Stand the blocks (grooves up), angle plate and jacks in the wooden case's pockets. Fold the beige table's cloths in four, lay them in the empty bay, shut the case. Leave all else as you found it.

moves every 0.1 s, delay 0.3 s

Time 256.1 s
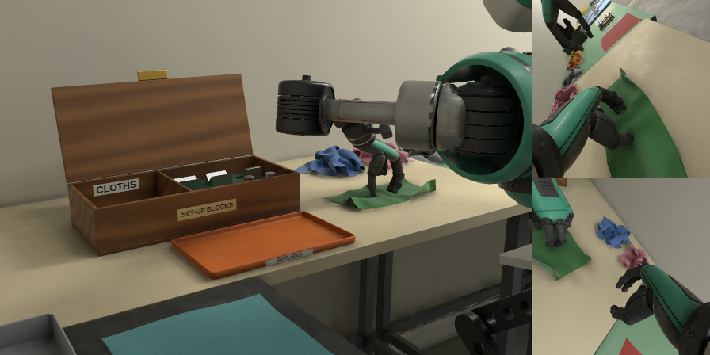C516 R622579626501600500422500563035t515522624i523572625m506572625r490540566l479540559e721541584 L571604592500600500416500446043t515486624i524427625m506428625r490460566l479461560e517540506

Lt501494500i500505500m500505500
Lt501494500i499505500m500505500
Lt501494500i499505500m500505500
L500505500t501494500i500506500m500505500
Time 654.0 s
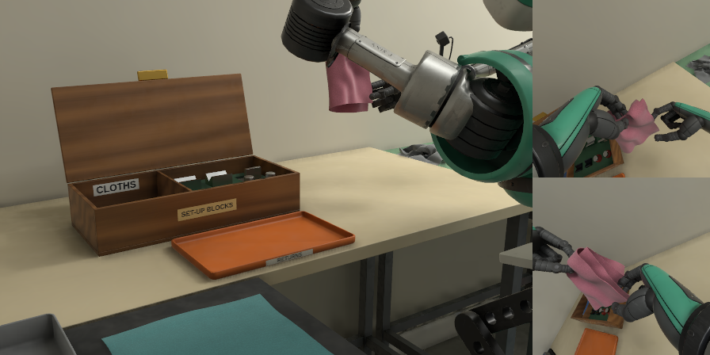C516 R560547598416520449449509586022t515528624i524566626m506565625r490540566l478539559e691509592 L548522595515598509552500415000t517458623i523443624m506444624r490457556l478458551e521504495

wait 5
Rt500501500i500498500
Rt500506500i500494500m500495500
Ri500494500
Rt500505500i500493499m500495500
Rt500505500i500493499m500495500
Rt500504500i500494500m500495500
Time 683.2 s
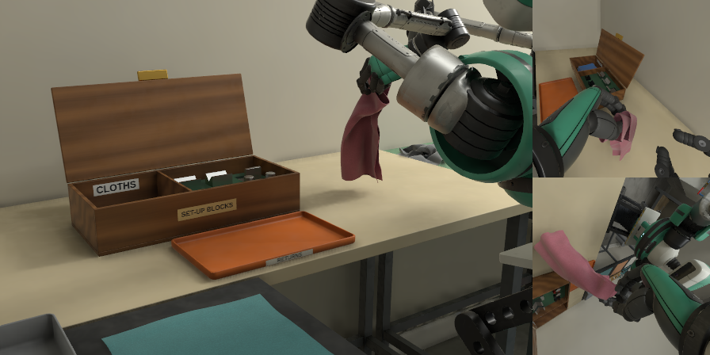C516 R575531607417522449555546430018t515531624i524563625m506563625r490541566l479539560e665523598 L561542591481571568597500526000t516459622i523444625m506443625r490457556l478458551e532501510

hold
hold
hold
hold
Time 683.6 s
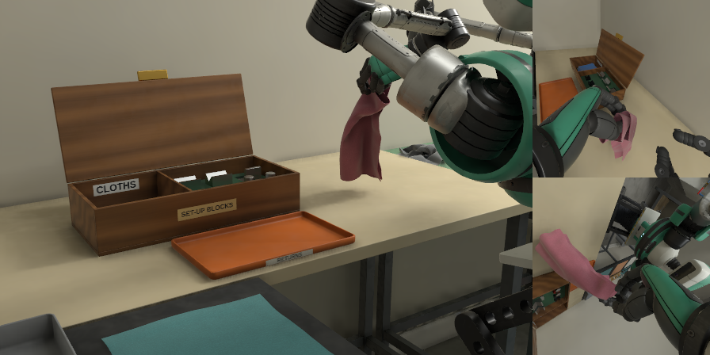C516 R575531607417522449555546430018t515531624i524563625m506563625r490541566l479539560e665523598 L561542591481571568597500526000t516459622i523444625m506443625r490457556l478458551e532501510

R502500500501499500500
R503500501504499501500
R506501502508498502500
R509503502511498503500
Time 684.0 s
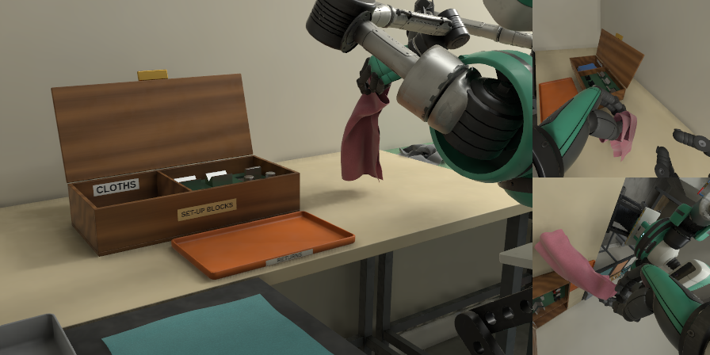C516 R575531607417522449555546430018t515531624i524563625m506563625r490541566l479539560e665523598 L561542591481571568597500526000t516459622i523444625m506443625r490457556l478458551e532501510

R513504503514497503500 L500499499500501500500
R514504503516496504500e517491500 L499499499499502500500
R514504504517495504500e518490498 L498498499498504500500
R513504503517494504500 L497497499498507500500
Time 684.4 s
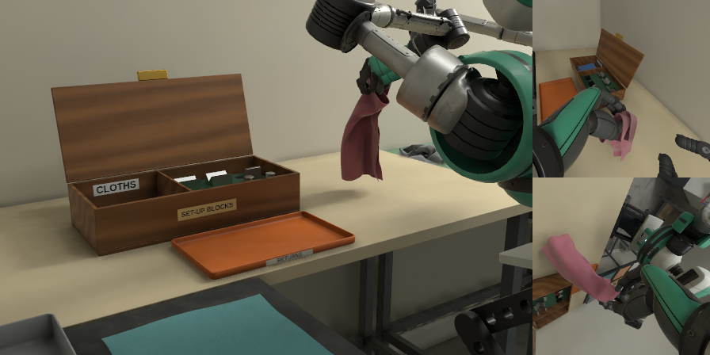C516 R578531608417525449555553436018t515531624i524563625m506563625r490541566l479539560e667522598 L561542591482571568597500526000t516459622i523444625m506443625r490457556l478458551e532501510

R513504503517494504500 L496495498497510500500
R513504503517494504500 L495495497496512500500
R513504503517494503500 L495495497495513501500
R513504503517494503500 L495495498495513501500
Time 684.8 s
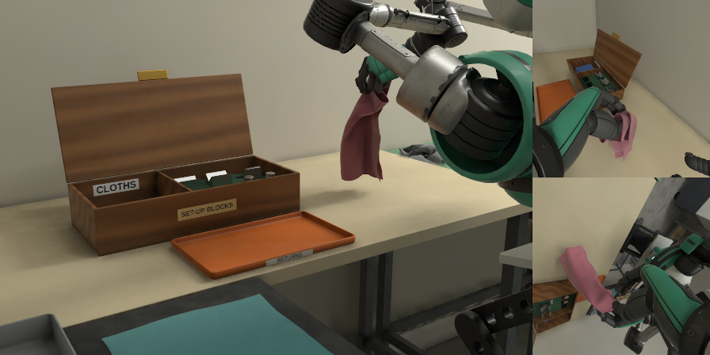C516 R583534610419531451555569454018t515531624i524563625m506563625r490541566l479539560e675519598 L560542591485572568598501521000t516459622i523444625m506443625r490457556l478458551e530501508

R512504503516494503500 L495494498495513500500
R512504504516493504500 L494494498495513500500
R512503503516493503500 L494495498495513500500
R512504503516493503500 L495496498495513500500
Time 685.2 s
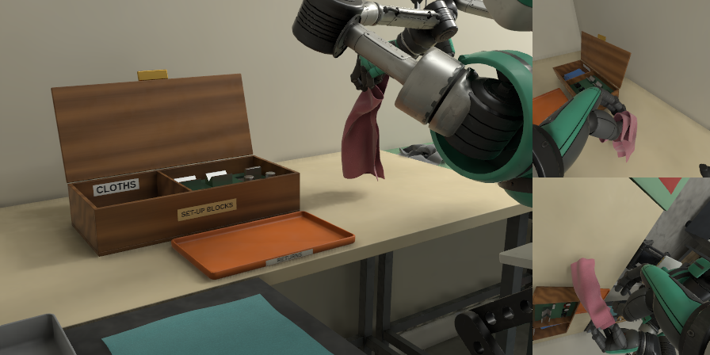C516 R588536611421539452554581476018t515531624i524563625m506563625r490541566l479539560e682517597 L559540590496576564600502504000t516459622i523444625m506443625r490457556l478458551e525502501

R511504503516492503500 L495495498495513500500
R511504503516492503500e517498495 L495494498495513501500e492502484
R511503502516492503500 L495494498496513501500
R511503502515491503500 L495494498496513501500
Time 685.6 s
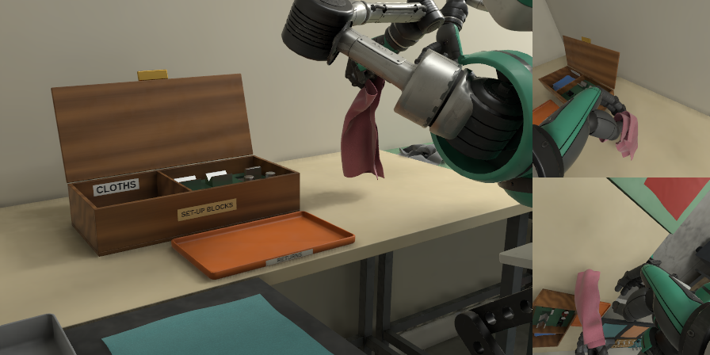C516 R593538612424545454551586500018t515531624i524563625m506563625r490541566l479539560e688517596 L557538589507581558599502486000t516459622i523444625m506444625r490457556l478458551e521505495

R511503502515491503500 L495495498495513501500
R510503503515491503500 L495495498494512502500
R510503503515491503500 L496495498494511503500
R510503502515490503500 L496495498493511505500
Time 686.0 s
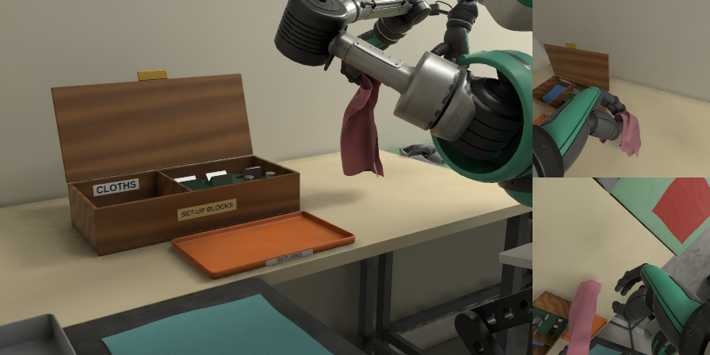C516 R598539614427552456546585525018t515531624i524563625m506563625r490541566l479539560e695517594 L555537588516585551595501468000t516459622i523444625m506444625r490457556l478458551e518506489

R509503502515490503500 L496495498493511506500
R509503502514490502500 L496495498493511506500
R509503502514489502500 L496495498494510506500
R508503502514489502500 L496495498494510506500
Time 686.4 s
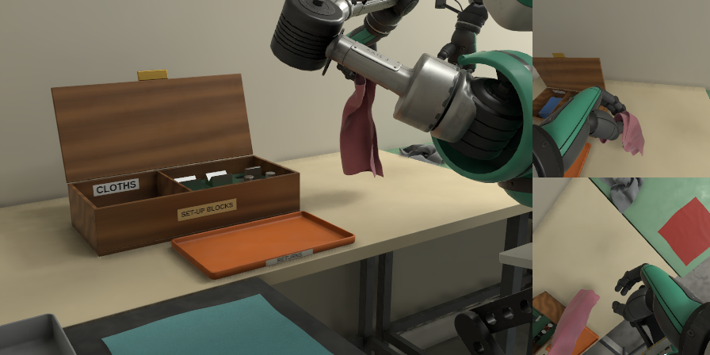C516 R602541615430558458537580548018t515531624i524563625m506563625r490541566l479539560e702519592 L554535587520590540588501453000t516459622i523444625m506444625r490457556l478458551e517507487

R508503502514489502500 L496495498493510506500e503495501
R508502502514489502500 L496495498493511506500e503495500
R508502501514489503500e515504492 L497495498493511507500
R507502501513488503500 L497496498493510507500
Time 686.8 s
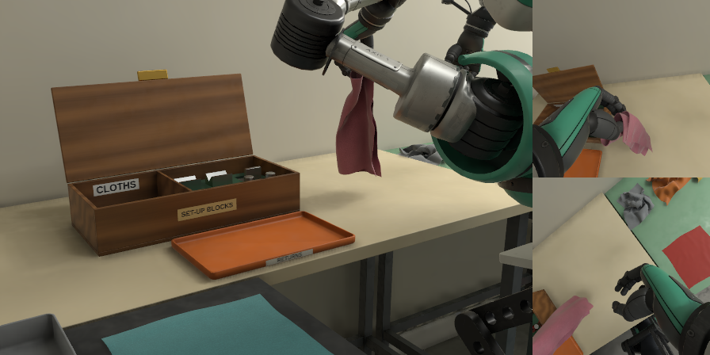C516 R605543616434564460526569567018t515531624i524563625m506563625r490541566l479539560e707521590 L552533586517594528580503440000t516459622i523444625m506444625r490457556l478458551e517507487

R507502501513488502500 L497496498493510506500
R507502502513488501500 L496496498493510506500
R506502502513488501500 L496496498493511506500
R506502502513487502500 L497495498494510506500
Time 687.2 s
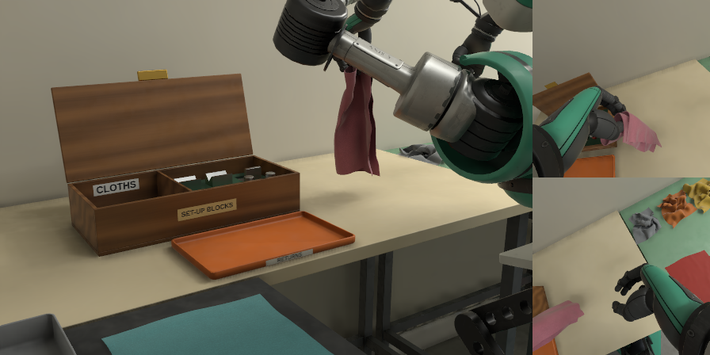C516 R609544617438569463512555583018t515531624i524563625m506563625r490541566l479539560e713523588 L550532585511598516570503429000t516459622i523444625m506444625r490457556l478458551e518505487

R506502501512487502500 L498496498495509505500
R506501501512487501500 L498497499496507504500
R505501501512487501500 L498498499497505503500
R504501500512486501500 L498499499498503502500
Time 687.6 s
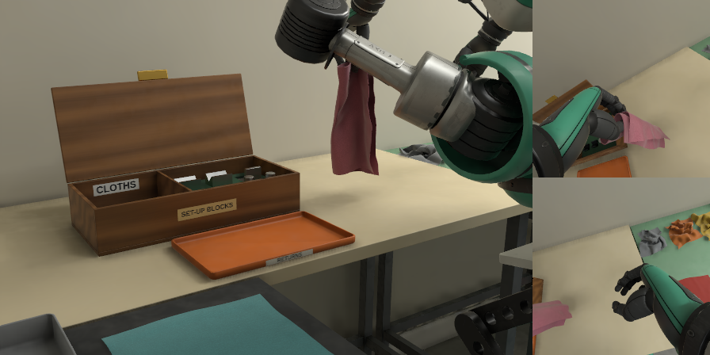C516 R611545618443575466496539592018t515531624i524563625m506563625r490541566l479539560e718526585 L548530584505600505559501419000t516459622i523444625m506444625r490457556l478458551e519504489

R504501500511486501500
R503501500511486501500
R503501501511486501500
R502501500511486501500
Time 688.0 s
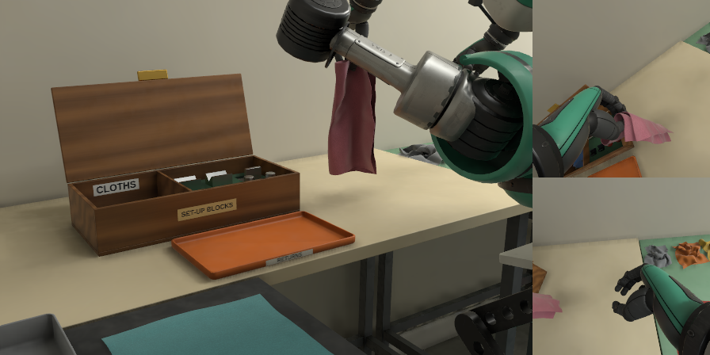C516 R614546618448579469478523595018t515531624i524563625m506563625r490541566l479539560e722529583 L547530583501600500552500415000t516459622i523444625m506444625r490457556l478458551e519504489

R502500500509487501500
R501500500508489500500
R501499500506492500500
R500499500504495500500
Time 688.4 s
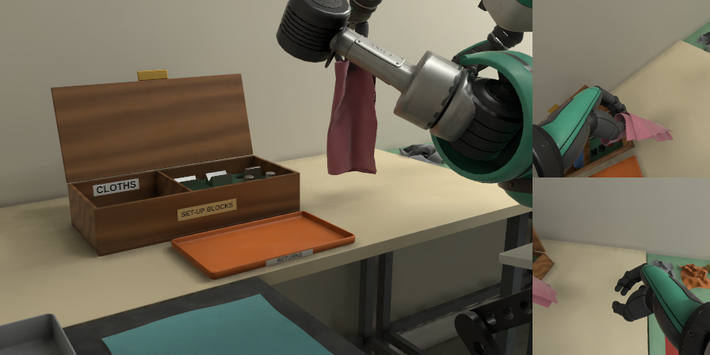C516 R615546619453584472459508591018t515531624i524563625m506563625r490541566l479539560e724531581 L547530583500600500552500415000t516459622i523444625m506444625r490457556l478458551e519504489

hold
R500500500500499500500
hold
hold
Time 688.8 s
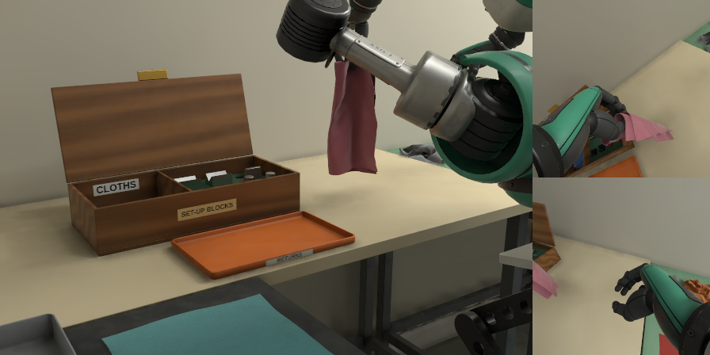C516 R615546619456586474449500586018t515531624i524563625m506563625r490541566l479539560e725532580 L547530583500600500552500415000t516459622i523444625m506444625r490457556l478458551e519504489

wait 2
L498498498
L495498496
L490496491
L486495487
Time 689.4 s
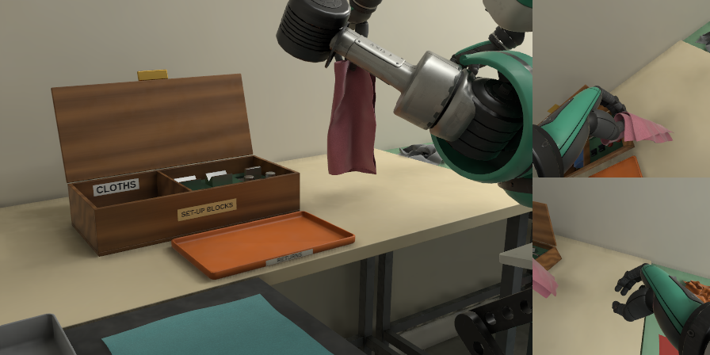C516 R615547619456586473448500585018t515531624i524563625m506563625r490541566l479539560e725532580 L547530583500600500552500415000t516459622i523444625m506444625r490457556l478458551e519504489

L480492482
L475491479e492504475
L472490477501500501500
L472490476
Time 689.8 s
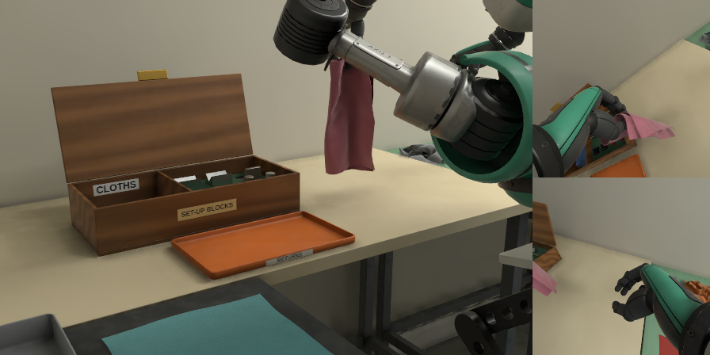C516 R615547619456586473448500585018t515531624i524563625m506563625r490541566l479539560e725532580 L544528580500600500552500415000t516459622i523444625m506444625r490457556l478458551e518505486

L473492476
L473491477
L472491477501500501500
L471491477
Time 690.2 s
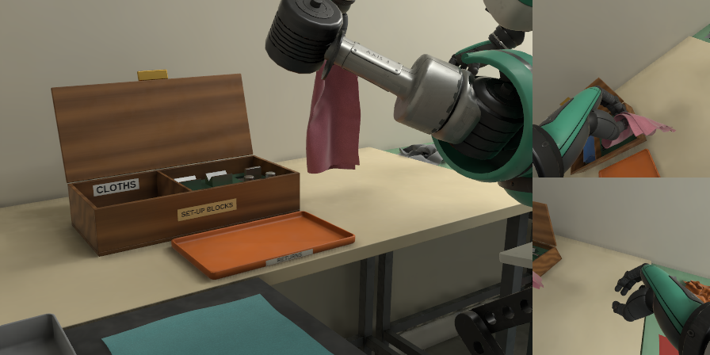C516 R615547619456586473448500585018t515531624i524563625m506563625r490541566l479539560e725531580 L533525571500600501552501415000t516459622i523444625m506444625r490457556l478458551e514508476

L471492478e498507478
L471492479
L471493480501500501500
L470494481
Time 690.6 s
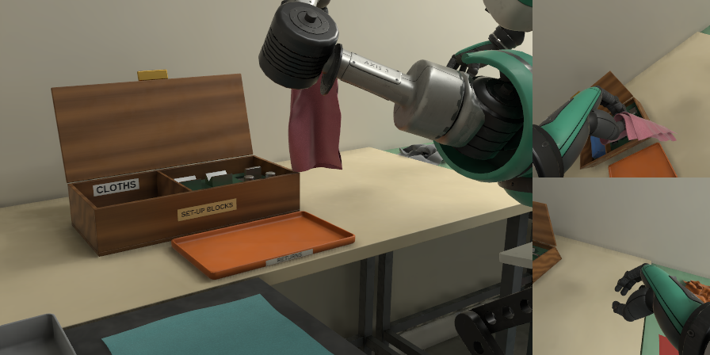C516 R615547619456586473448500585018t515531624i524563625m506563625r490541566l479539560e725531580 L522521562499600502552502415000t516459622i523444625m506444625r490457556l478458551e512512467

L468496482501500501500
L467497483501500501500
L467498484502500501500
L467498484502500501500
